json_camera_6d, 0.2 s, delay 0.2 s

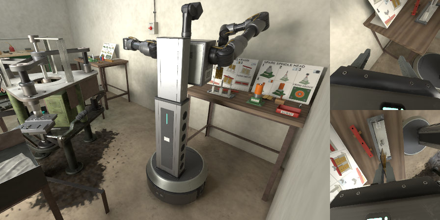R 456 -350 1401, 0 90 44, -68 32 -66, 8. L 114 -469 1683, 77 54 33, -23 72 -66, 80. Base. Camera 1330, 0 -90 -44
{"right": {"position": [0.456, -0.350, 1.401], "rotation": [0.735, 0.299, -0.608, -0.678, 0.321, -0.662], "gripper": 0.008}, "left": {"position": [0.114, -0.469, 1.683], "rotation": [0.596, -0.430, -0.678, -0.226, 0.721, -0.655], "gripper": 0.080}, "base": [0.000, 0.000, 0.000]}

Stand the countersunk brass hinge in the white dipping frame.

{"right": {"position": [0.458, -0.296, 1.426], "rotation": [0.735, 0.299, -0.609, -0.678, 0.332, -0.656], "gripper": 0.000}, "left": {"position": [0.115, -0.468, 1.684], "rotation": [0.596, -0.430, -0.678, -0.226, 0.721, -0.655], "gripper": 0.080}, "base": [0.000, 0.000, 0.000]}
